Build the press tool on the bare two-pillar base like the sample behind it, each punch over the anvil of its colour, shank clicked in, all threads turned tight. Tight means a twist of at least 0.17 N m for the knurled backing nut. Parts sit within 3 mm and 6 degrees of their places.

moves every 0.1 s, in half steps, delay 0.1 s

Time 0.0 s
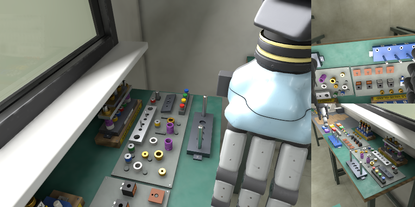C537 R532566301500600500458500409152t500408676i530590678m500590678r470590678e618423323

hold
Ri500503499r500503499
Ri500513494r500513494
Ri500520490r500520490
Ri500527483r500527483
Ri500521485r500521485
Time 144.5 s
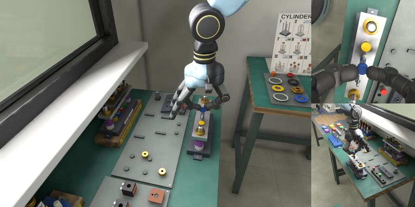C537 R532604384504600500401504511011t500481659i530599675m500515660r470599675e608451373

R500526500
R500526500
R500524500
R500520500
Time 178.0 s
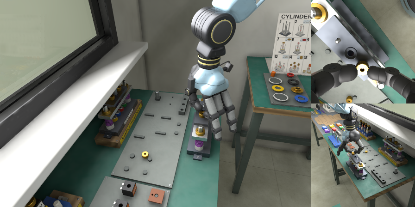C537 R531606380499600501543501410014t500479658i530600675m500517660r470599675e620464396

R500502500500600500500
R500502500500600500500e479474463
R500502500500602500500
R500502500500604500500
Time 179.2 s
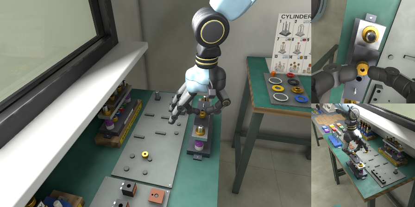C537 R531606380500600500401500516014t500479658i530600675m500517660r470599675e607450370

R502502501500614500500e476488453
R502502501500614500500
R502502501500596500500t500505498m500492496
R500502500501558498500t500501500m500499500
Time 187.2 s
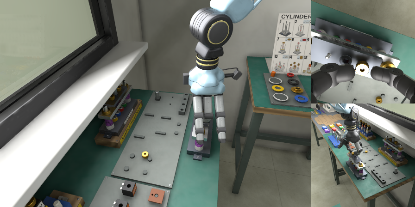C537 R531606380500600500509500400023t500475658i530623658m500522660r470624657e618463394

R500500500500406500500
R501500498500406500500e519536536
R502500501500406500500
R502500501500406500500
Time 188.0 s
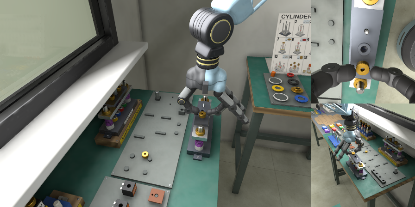C537 R531606380500600500599500485019t500478658i530622659m500520660r470625657e626476407

R500500500500468500500t500498500m500495500
Rt500500499m500497499r500499501
Rt500504497i500499501m500492496r500494505
Rt500508496i500495504m500488493r500493506
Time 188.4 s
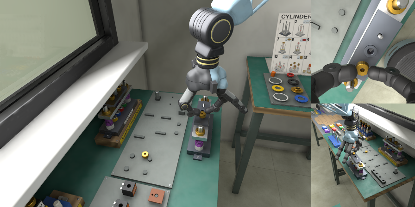C537 R531606380500600500599500516015t500478658i530622660m500517660r470624657e627479409

R498500499500512500500i500492506r500492506
R498500499500544500500t500509496i500491507m500486493r500492506e493490492
R498500499500574500500i500492506r500492506
R498502499500590500500i500492505r500492505
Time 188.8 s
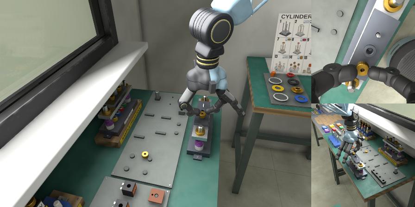C537 R531606380500600500600500504015t500479658i530614666m500517660r470615664e627478409

R498502499500594500500i500496503m500485492r500492505
R498502499500594500500i500497502r500492505e483472473
R498502499500596500500i500496502m500485492r500492505
R498502499500596500500i500499500r500492504
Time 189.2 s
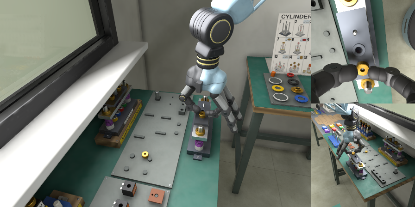C537 R531606380500600500582500443015t500480658i530608670m500517661r470606671e624472403

R498502499498598499500r500493503
R498502499498598499500r500494503e479474468
R496502498500598500500
R496502498501598498500
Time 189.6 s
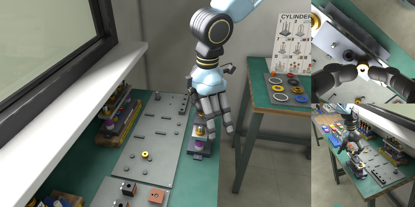C537 R531606380500600499528500404015t500480658i530601674m500517661r470597675e620465397

R496502498500600500500e478472461
R497502501500602500500
R497502501500602500500
R497502501500604500500
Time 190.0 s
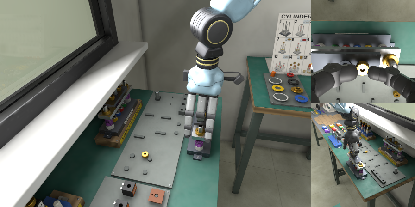C537 R531606380500600500460500408014t500479658i530601674m500517660r470595676e616459389

R497502501500604500500e477478458
R497502501500606500500
R497502501498606499500
R497502501500606500500
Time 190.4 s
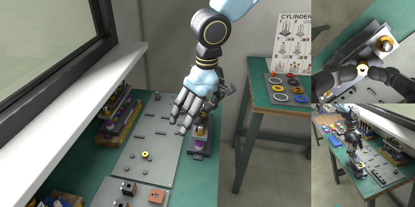C537 R531606380500600500409500458014t500479658i530601674m500517660r470595677e611454380

R497502501500608500500
R500502500500610500500
R500502500500612500500e476486453
R500502500500612500500
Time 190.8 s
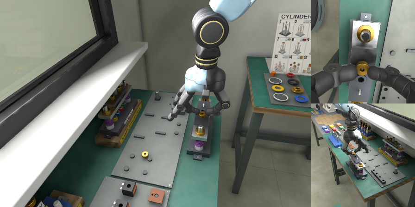C537 R531606381500600500405500532014t500479658i530601674m500517660r470595677e606450370

R500502500502614501500
R500502500502602501500t500506497i500505497m500491495
R498502499500566500500t500501499i500501499m500498499
R498502499500516500500t500499500i500500501m500501500
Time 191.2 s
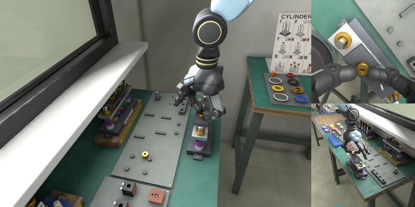C537 R531606381500600500454500589014t500479658i530601674m500517660r470595677e601448359

R498502499500456500500
R498502499500412500500t500499500m500502500
R500500500500390500500t500498500m500502500e525512555
R500500500500386500500t500496500i500506497m500505500r500505497
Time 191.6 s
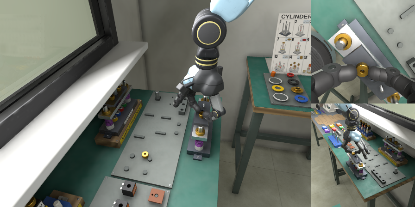C537 R530607380500600500439500579016t500478658i530600675m500518660r470595677e602448362

R500500500500388500500t500496500i500507496r500507497
R501500498500388500500t500498500i500514490m500503500r500516491
R500500500500390500500i500515489r500516490e529520555
R501500498500392500500t500501500i500514489r500516489
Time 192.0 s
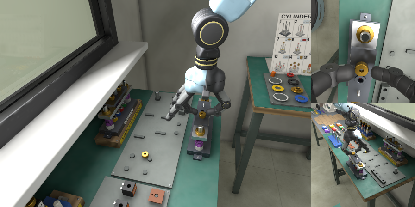C537 R530607380500600500401500512024t500475658i530608670m500522660r470603672e607451372

R502502501500394500500i500510492r500514490
R500500500500394500500i500507494r500510492
R503500499500396500500
R500500500500398500500r500502498e525530550
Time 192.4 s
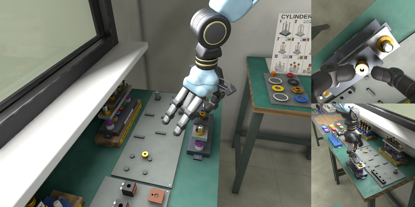C537 R531607380500600500420500440024t500476658i530622659m500523660r470623659e612455382

R501500498500398500500r500505496
R500500500498400499500r500505496
R501500498498402499500
R502500501500404500500
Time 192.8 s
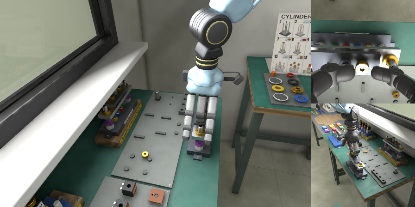C537 R531606380500600500479500402024t500476658i530624657m500523660r470624658e617461391

R502502501500402500500e522532539
R500500500500402500500
R502502501500404500500
R500500500500408500500e519532533
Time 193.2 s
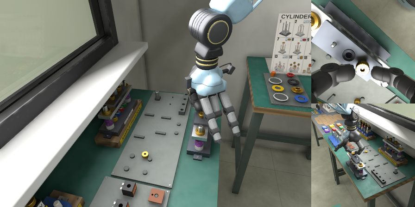C537 R531607380500600500545500411024t500476658i530624657m500523660r470623658e621468399

R501500498500408500500
R501500503500406500500
R502500501500406500500t500503500m500496500e516534529
R500500500500406500500t500505500m500495500
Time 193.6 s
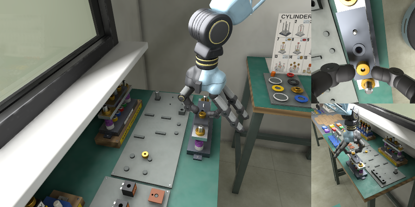C537 R531607380500600500590500457024t500476658i530624657m500523660r470623658e624474405

R500502500500412500500m500495500
R500500500500440500500t500504500m500495500
R500500500500474500500t500498500m500499500
Rt500501498i500498502m500495497r500500499
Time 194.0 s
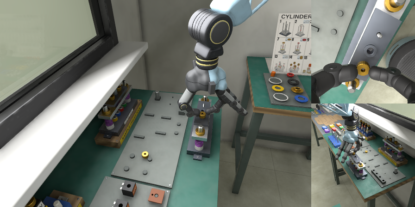C537 R531606380500600500599499513016t500480658i530624657m500519661r470623658e626480409

Ri500495505m500495497r500498502
Rt500503498i500493506m500494497r500497502
R500500500499518502500i500495504r500499501
R500500500499552502500t500504498i500496503m500493497r500498501e498486492
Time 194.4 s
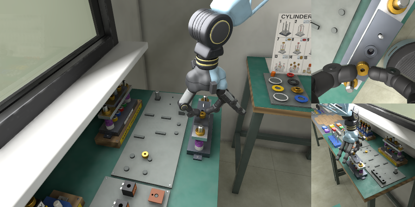C537 R531607380501600500599499516015t500479658i530620661m500518660r470619662e626480409

R500500500500580500500i500495503m500492497r500499500
R498500499500592500500t500505498i500494504r500498501e487470477
R498500499500594500500i500493505m500491496r500493505
R498500499500594500500t500506497i500493505m500490495r500492505
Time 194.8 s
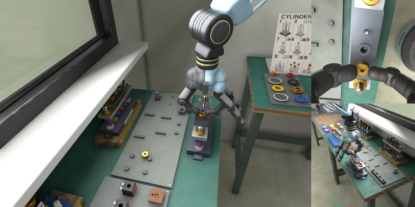C537 R531607380500600500595500470015t500479658i530613666m500518660r470616664e625475406

R498500499500594500500i500493504m500489495r500492505e484468471
R498500499500594500500t500507497i500495503m500488495r500492505
R498500499500594500500t500507496i500495503m500487494r500493504
R498500499500596500500i500494503r500493504e480470466
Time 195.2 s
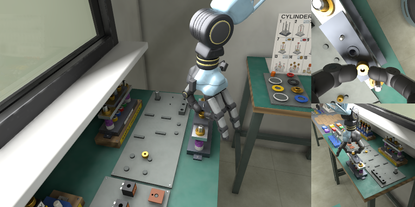C537 R531607380500600500557500418015t500479658i530605671m500518660r470607670e622469401

R498500499500596500500t500508496m500486493r500494503
R497500501500596500500i500495502r500495503
R497500501500598500500i500496502r500495502
R497500501500600500500e478474461
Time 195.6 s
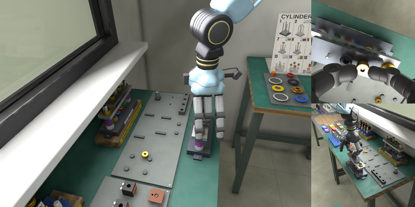C537 R531607380500600500493500400015t500479658i530599674m500518660r470599674e618462393

R497500501500600500500i500497502m500486493
R497500501500602500500
R497500501500604500500
R497500501500606500500e477480458
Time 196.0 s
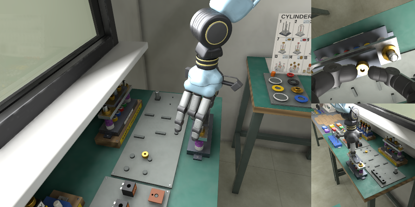C537 R531607380500600501431500428015t500479658i530596676m500517660r470595676e613457385

R499500502500606500500
R499500502500606500500
R499500502500608500500
R499500502500610500500
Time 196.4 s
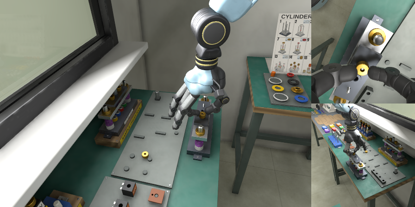C537 R531607380500600500400500494015t500479658i530595676m500517660r470595676e609452376

R499500502500612500500
R500500500500612500500e477488454
R500500500500614500500
R500500500500602500500t500506497m500491496
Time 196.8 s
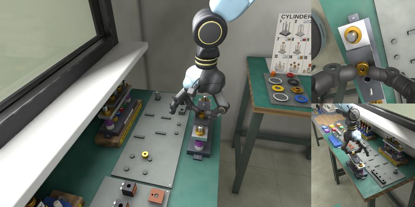C537 R531607381500600500425501566015t500479658i530595676m500517660r470595676e604449366

R500500500500566500500t500501499m500498499
R500500500500516500500t500499500m500501500
R498502499500452500500
R498502499502406501500t500498500m500502500
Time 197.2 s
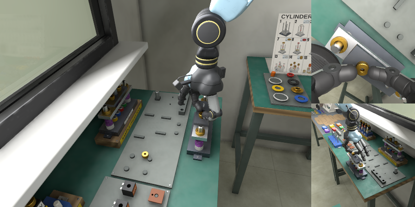C537 R531606381500600499463501593015t500479658i530595676m500517660r470595676e601448360

R500500500502386501500t500498500i500505497m500503500r500505498e524512552
R500500500500386500500t500496500i500510495m500505500r500510495
R500500500500388500500t500497500i500513493r500513493
R501500498500390500500t500499500i500516490m500502500r500516491
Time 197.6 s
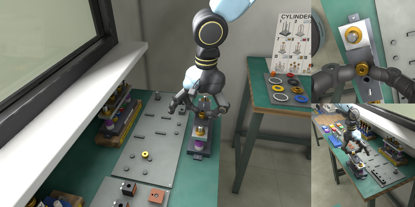C537 R531607381500600500412500547021t500476658i530600674m500520660r470600674e605450369

R501498498500390500500i500515489r500516489
R501500498500392500500i500514490r500513490e524524552
R500502500500394500500i500510492r500505496
R503500499500394500500r500509492
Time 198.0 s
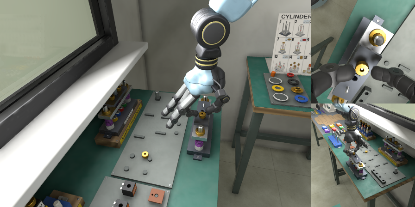C537 R530607380500600500404500472024t500475658i530619662m500522661r470617664e610454378

R501500498500396500500r500505496
R500500500500396500500i500505496r500504496e524530547
R500502500500398500500i500505496
R502500501500400500500
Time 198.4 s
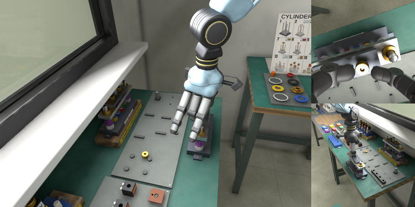C537 R531607380500600501447500415024t500475658i530620661m500522661r470623659e615459387

R503500499500402500500
R501500498500404500500e521532541
R502500501500404500500
R500500500500404500500
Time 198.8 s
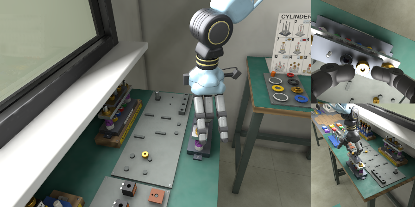C537 R531607380500600500514500401024t500475658i530624657m500522661r470624657e619465396

R500500500500404500500e518536535
R500500500500406500500
R502500501500406500500
R502500501500406500500e516534529
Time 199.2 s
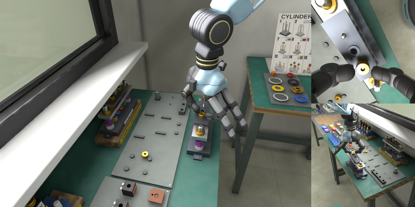C537 R531607380500600500573500431024t500475658i530625657m500522661r470624657e623471403

R500502500500408500500t500504500m500496500
R501502503500410500500t500505500m500494500
R500500500500414500500t500505500e513532523
R500500500500442500500t500504500m500494500
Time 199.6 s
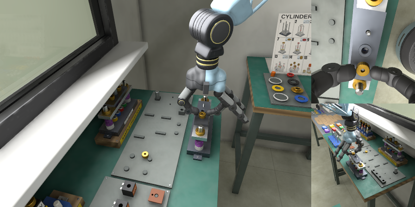C537 R531607381500600500599500489018t500478658i530625657m500519661r470624657e626478408

R500500500500476500500t500500499m500499499
Rt500501498i500499501m500495497r500499502
Rt500503497i500496503m500493496r500494505
Rt500504497i500494505m500492496r500493506
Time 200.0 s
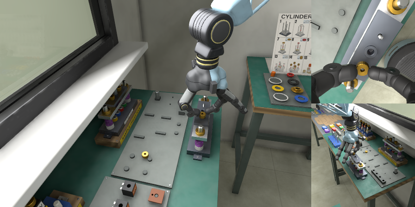C537 R531607381500600500599500515015t500479658i530624657m500517660r470625657e627481410

R498500499500516500500t500505497i500493506m500491496r500494505
R498500499500550500500i500492506r500498501
R498500499500580500500t500506497i500492506m500490495r500499500e490472481
R499500497500592500500m500489495r500499500
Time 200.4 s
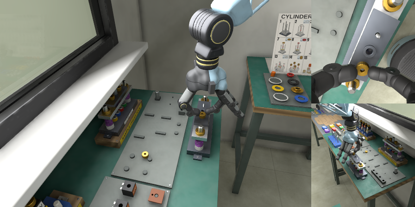C537 R531607380500600500600500501015t500479658i530617664m500517660r470614666e627479409

R499500497500594500500t500507497i500494504m500488495r500501499e486470476
R498500499500596500500t500507496i500494504m500487494
R498500499500596500500i500494504r500503498
R498500499500594500500t500508496i500494503m500486493r500502498e482468470
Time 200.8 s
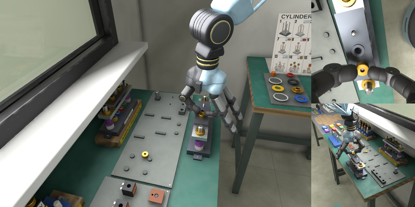C537 R531607380500600500581500441015t500479658i530609669m500517660r470607671e624473404

R498500499500594500500
R498500499500596500500i500496502r500502499
R498500499500598500500i500494503e479470463
R496500500500598500500
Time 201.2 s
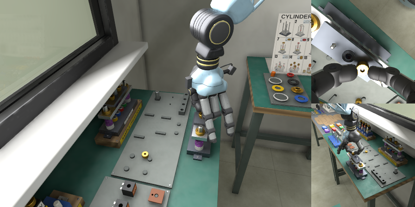C537 R531607380500600500528500404014t500479658i530602673m500517660r470604673e620466398

R497500501500598500500
R497500501500600500500t500508495i500496501r500501499
R497500501500602500500e476474460
R497500501500604500500
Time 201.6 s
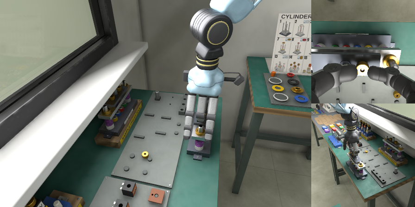C537 R531607380500600500461500408014t500479658i530596676m500517660r470606671e616460390

R497500501500606500500
R497500501500606500500
R499500502500606500500
R499500502500606500500e478482456
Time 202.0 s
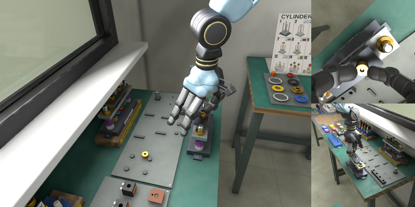C537 R531607380500600500409500458014t500479658i530594676m500516660r470603674e611455381

R499500502500608500500
R499500502500610500500
R499500502500612500500
R502500501500612500500
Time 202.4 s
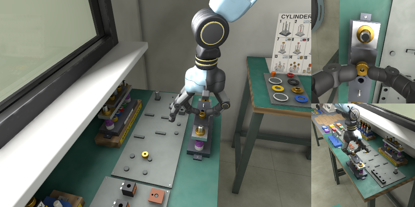C537 R531607380500600500405500532014t500479658i530594676m500516660r470603674e606451371

R502500501500614500500e477488451
R502500501501602498500t500506497m500491495r500503498
R500500500501566498500t500501499m500498499r500501499
R500500500500516500500t500499500m500501500r500501500
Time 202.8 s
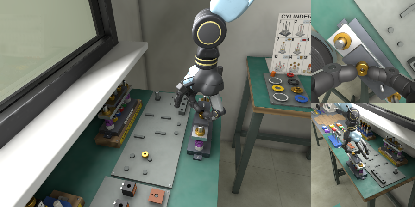C537 R531607381500600499454501589014t500479658i530594676m500517660r470603674e602448362

R500500500500456500500
R500500500500412500500t500498500m500501500
R499500497500390500500t500498500m500502500e524512552
R501500498500386500500t500496500i500510495m500505500r500508495
